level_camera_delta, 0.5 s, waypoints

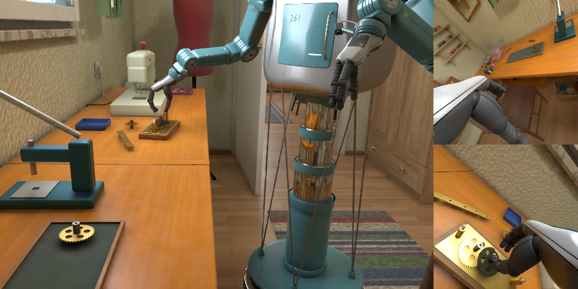R -217 319 1528, 0 100 1, -99 -1 12, 27, tips 15 26 124, 23 68 125, 7 68 125. L 281 143 834, 0 100 0, 60 0 80, 96, tips 15 12 123, 21 -106 124, 4 -106 125. Base. Camera 413, 1 29 96, 100 -2 0

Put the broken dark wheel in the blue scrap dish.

R500513499500500500492t500507499i500497500m499497499 L500500500 B500500500
